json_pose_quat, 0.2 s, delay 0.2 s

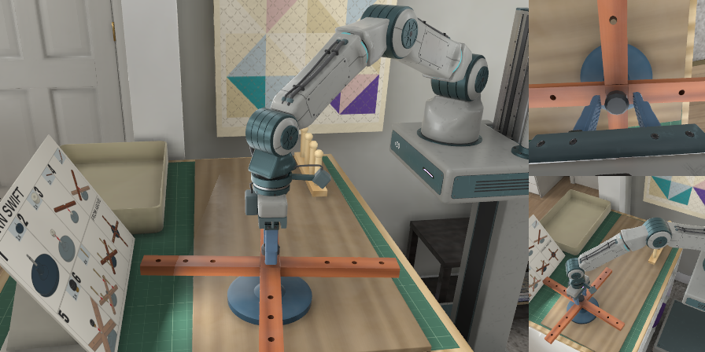R 603 415 921, 0 1 -100, 10 100 1, 47. Base. Camera 734 1203 1418, -14 -91 -40, -99 14 1
{"arm": {"position": [0.603, 0.415, 0.921], "rotation": [0.000, 0.049, 0.999, 0.003], "gripper": 0.047}, "base": [0.000, 0.000, 0.000]}

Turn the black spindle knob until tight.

{"arm": {"position": [0.603, 0.414, 0.921], "rotation": [0.003, -0.392, 0.920, 0.004]}}
